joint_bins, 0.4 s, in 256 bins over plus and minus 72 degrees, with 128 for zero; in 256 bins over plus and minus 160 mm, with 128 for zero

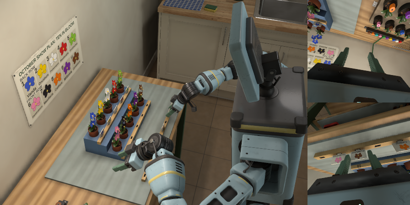R joints 38 60 -52 120 32 -69 57, 437 -308 879, 51 -1 -86, 1 100 -1, 52. L joints 91 65 -75 130 46 -79 70, 496 288 1132, 75 5 -66, -6 100 0, 59. Torso joints 507. Base. Camera 168 997 2124, 20 -72 -66, -96 -29 2

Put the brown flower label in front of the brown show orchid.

128 128 128 127 128 128 128 101 128 128 128 128 128 128 128 136 128 128 128 128
